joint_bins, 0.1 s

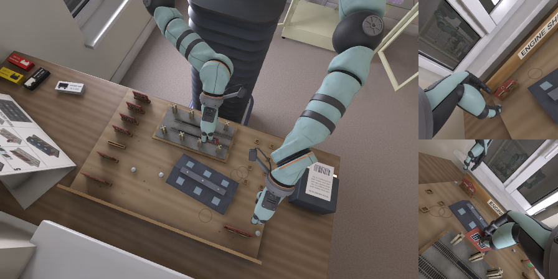R joints 39 0 -51 68 16 -77 86, 495 68 125, 9 6 -99, 100 3 9, 0, tips 14 33 105, 19 44 106, 4 44 106. L joints 61 29 -66 35 70 -40 37, 662 254 148, 0 0 -100, -100 0 0, 20, tips 13 -17 104, 13 -62 106, 6 -36 62. Torso joints 385. Base. Camera 770 132 758, -39 -9 -92, -33 94 4

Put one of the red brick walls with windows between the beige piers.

128 128 127 127 127 130 128 0 128 128 128 128 128 128 128 128 128 128 128 128 128 128 128 128 66 128 128 128 128 128 128 128 128 128 128 128 128 128
